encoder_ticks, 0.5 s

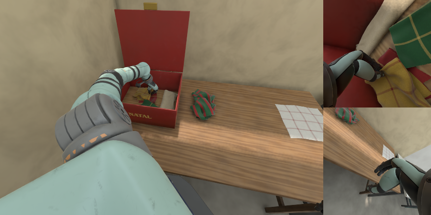R joints 27 59 -37 128 64 -81 61, 402 -192 985, 0 0 -100, 91 42 0, 40, tips 12 13 104, 18 65 105, 3 65 105. L joints 21 68 -33 43 120 -64 -68, 368 656 843, -14 35 -93, -70 63 34, 0, tips 13 -29 104, 18 -41 105, 7 -42 105. Torso joints 349. Base. Head 54 49. Camera 55 65 1475, 36 54 -77, 81 -58 -3
2358,2725,1623,3509,2778,1131,2737,40,12,13,104,18,65,105,3,65,105,2289,2818,1678,2534,3413,1320,1271,0,13,-29,104,18,-41,105,7,-42,105,349,0,0,2048,2667,2603

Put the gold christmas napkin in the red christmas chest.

2358,2725,1623,3509,2778,1132,2737,39,12,13,105,18,65,105,3,65,105,2297,2807,1673,2529,3402,1328,1274,0,16,-55,91,16,-25,96,4,-33,100,349,0,0,2048,2666,2603
